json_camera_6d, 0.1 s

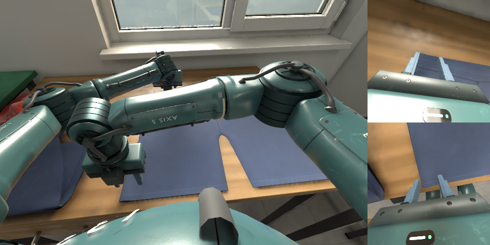R -139 145 399, 1 69 72, 99 -8 7, 45. L -67 -161 698, -5 2 100, 100 -6 5, 45. Base. Head 9 46. Camera 1192, 0 -70 -72
{"right": {"position": [-0.139, 0.145, 0.399], "rotation": [-0.103, -0.715, 0.691, 0.995, -0.079, 0.067], "gripper": 0.045}, "left": {"position": [-0.067, -0.161, 0.698], "rotation": [-0.057, -0.998, 0.021, 0.997, -0.056, 0.050], "gripper": 0.045}, "base": [0.000, 0.000, 0.000], "head": [0.151, 0.800]}

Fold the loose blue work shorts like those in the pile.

{"right": {"position": [-0.139, 0.147, 0.401], "rotation": [-0.105, -0.715, 0.691, 0.994, -0.080, 0.068], "gripper": 0.045}, "left": {"position": [-0.067, -0.160, 0.699], "rotation": [-0.057, -0.998, 0.021, 0.997, -0.056, 0.050], "gripper": 0.045}, "base": [0.000, 0.000, 0.000], "head": [0.149, 0.800]}
